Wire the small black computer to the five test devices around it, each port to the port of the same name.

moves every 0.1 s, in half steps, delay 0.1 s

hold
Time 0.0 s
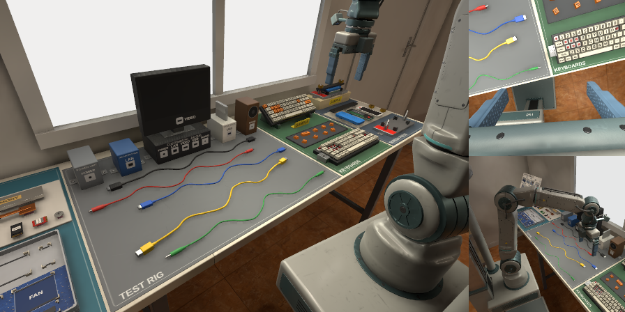C533 R582556434501600499588500547110e586484348

B505500504
B514500514
B522500523
B520500522
hold
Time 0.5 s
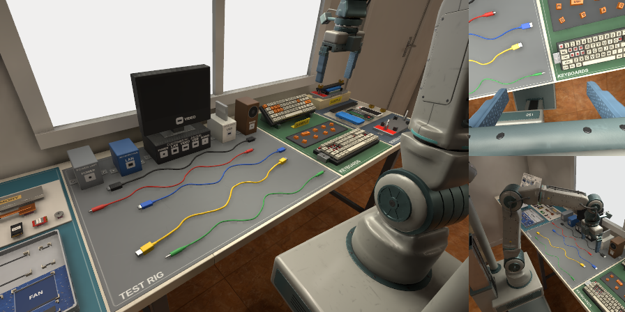C533 R572556440501600499586500551110e581484354

hold
hold
hold
hold
hold
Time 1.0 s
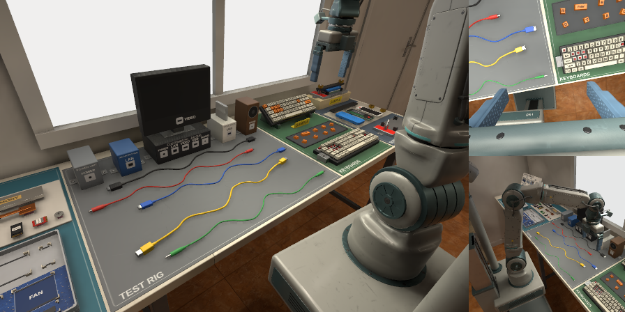C533 R572556440501600499586500551110e581484354

hold
hold
R477498484503500503500
R449496466510498507500
R422494445515496509500
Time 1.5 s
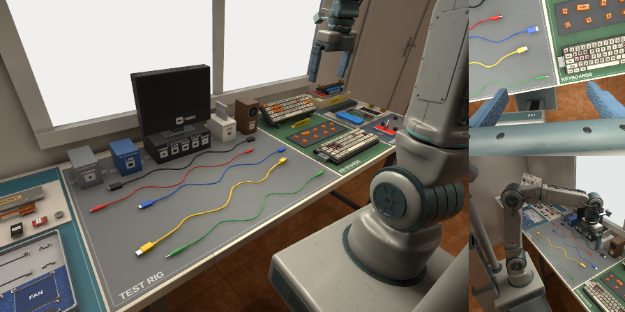C533 R567556436498600502586500552110e582483350

R404494434518496511500
R398494430519496513500
R397492428519496513500
R394492427517496512500
R394492427517496514500
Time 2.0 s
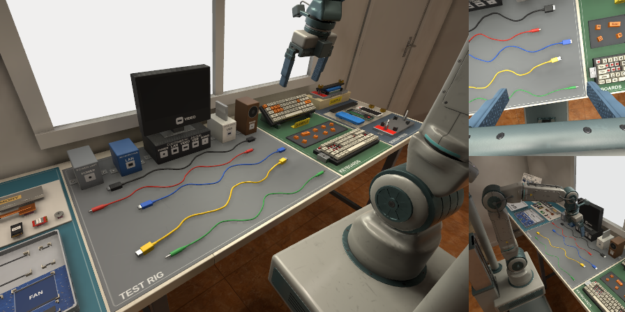C533 R541554418488597520584499555110e588482330

R397492428517496514500
R397490428517496514500
R394490427517496514500
R394492427517496514500
R396492426517496514500
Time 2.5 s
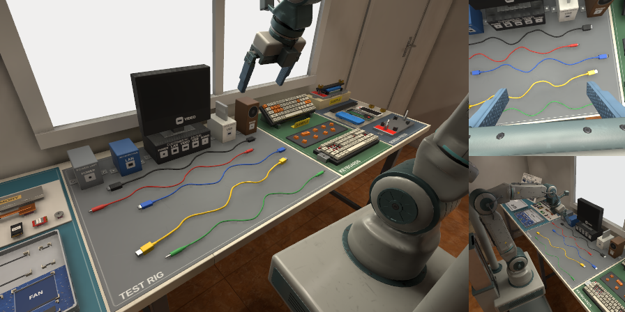C533 R513552399476590535582500558110e592483321

R396492426517496514500
R399492427517496514500
R402492430517496514500
R420492444512498512500
R442494460509498509500
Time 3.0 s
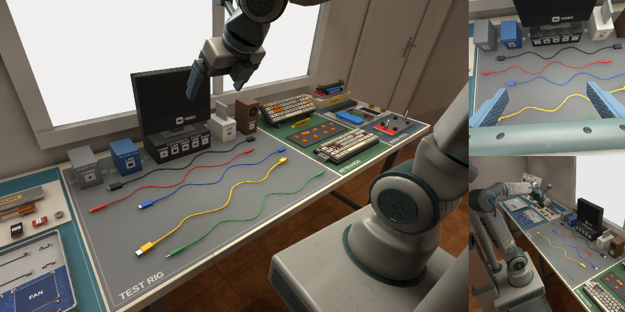C533 R487550380464580548580500560110e587483321

R471498480
hold
hold
hold
hold
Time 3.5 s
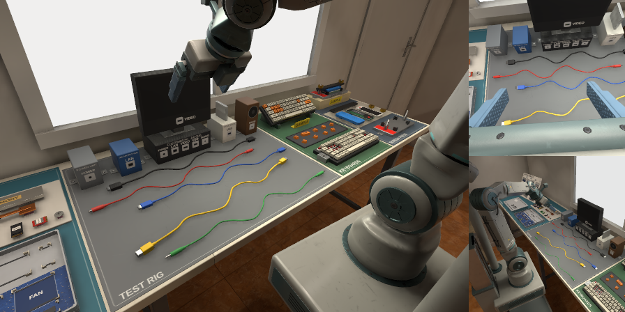C533 R483550378462579549580500561110e586483321

R500506500e499508494
R500518500e499520494
R500532500e501534497
R501544502e500542500
R501554502e498544501
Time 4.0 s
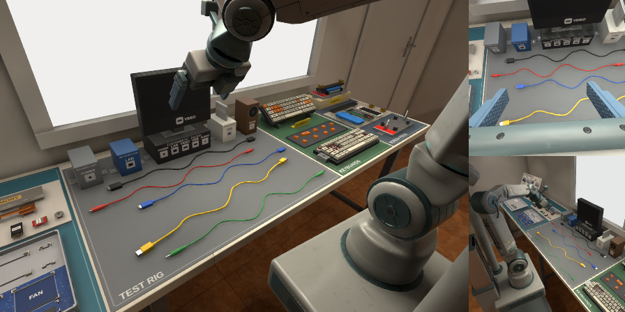C533 R483557378462579549580500561110e586489321

R500552500e498542501
R500546500e500542500
R500542500e502542499
R500540500e502542499
R500538500e502542499
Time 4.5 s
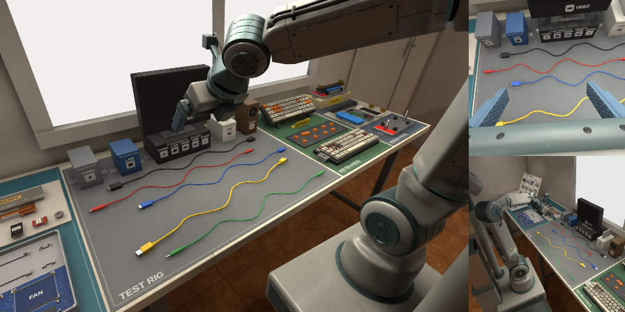C533 R483570378462579549580500561110e585501321

R500540500e502542499
R500542500e502542499
R500542500e502542499
R500542500e502542499
R500536500e502542499
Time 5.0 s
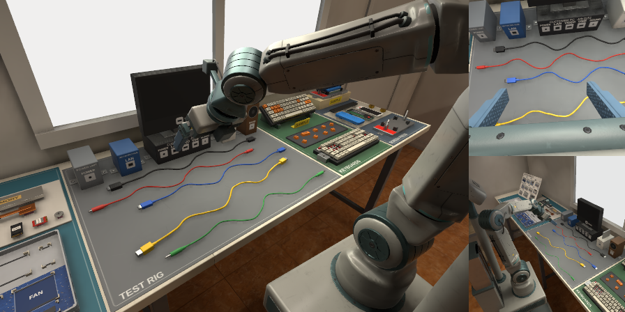C533 R483581378462579549580500561110e586512321

R500526500e504540498
hold
hold
hold
hold
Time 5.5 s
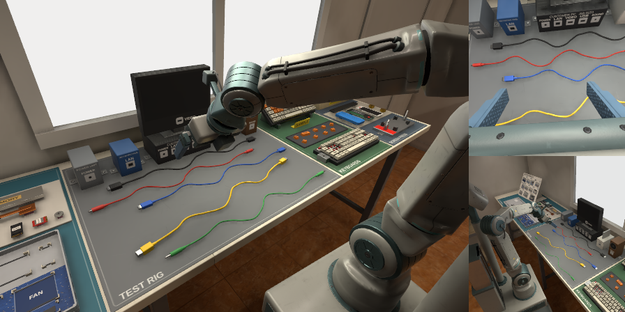C533 R483584378462579549580500561110e586517321

hold
R498510490500486500460
R492522477497470499460
R489532466496456495460
R485538458494446492460
R486540454496440491465
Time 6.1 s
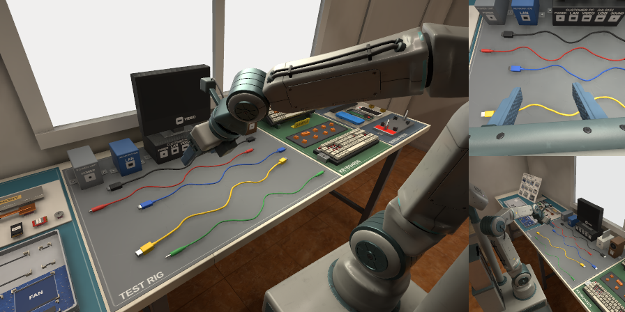C533 R482589372454581537562500578046e588517324

R487540453497440493500
R487542453499440492500
R488542455500438489500
R488542455500438489500
R490540454500438491500
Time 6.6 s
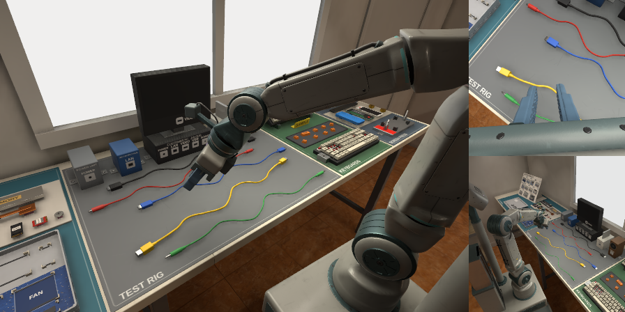C533 R478600360449586506511499599026e585516333

R492542453502438490500
R492544453502440490500
R490556450503440492500
R491568447503442492500
R491566451504454494500
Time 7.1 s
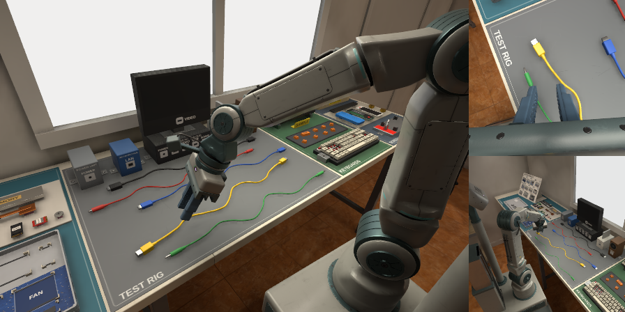C533 R476613347460590481457500590026e571517341

R492554462503470497500
R495532480502484499500
R499512494
hold
hold
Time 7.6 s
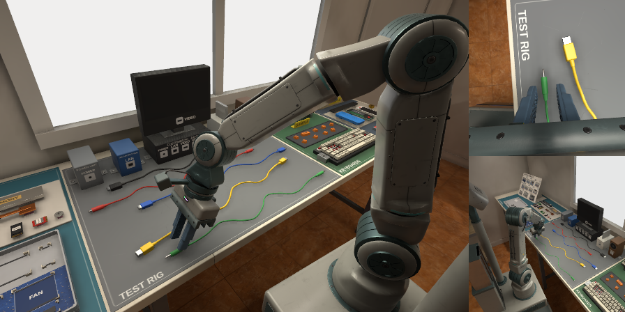C533 R475623340467591475440500580026e565518343

R494504492
R489508485499498498500
R491508489
hold
hold
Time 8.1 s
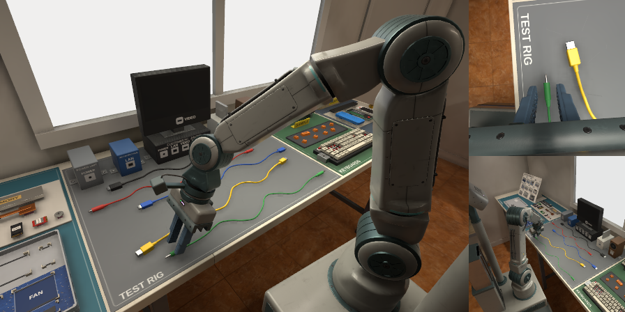C533 R473624338468591475439500579026e562519344

hold
R500500500
R500504500
R500510500503500501500
R500512500
R502510499
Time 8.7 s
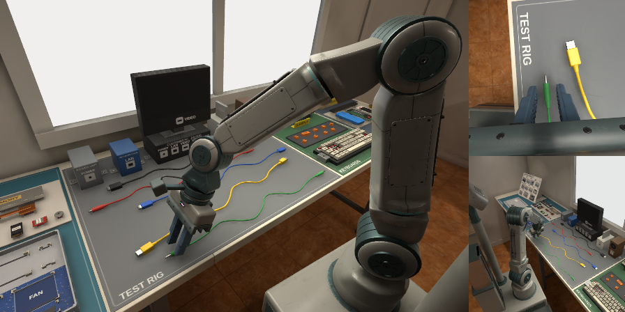C533 R473625338468592476439499579026e562519344

R500510500
R500512500
R500514500
R501512502
R501512502
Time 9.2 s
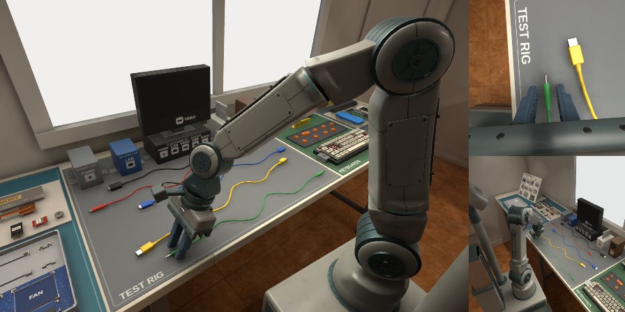C533 R473628338468591476439499579026e560520345

R500500500
hold
hold
hold
hold
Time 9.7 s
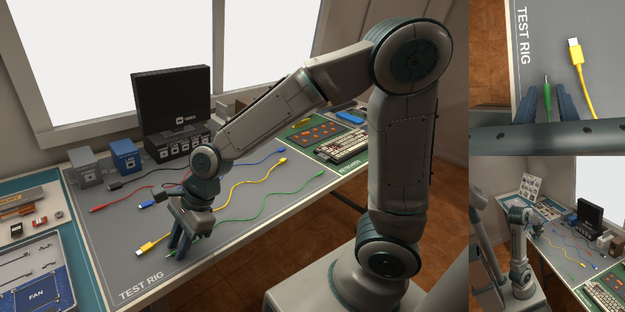C533 R473628338468591476439499579026e560520345

hold
R501496502
R501490502
R503492503
R507498506
R506504504
R503508501
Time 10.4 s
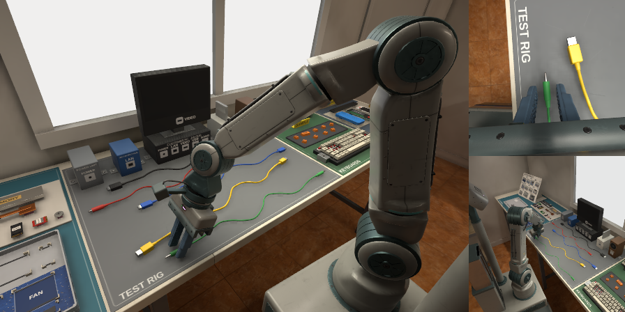C533 R474627339468591476439499579026e561519345

hold
hold
R500500500
hold
R500500500500500500474
hold
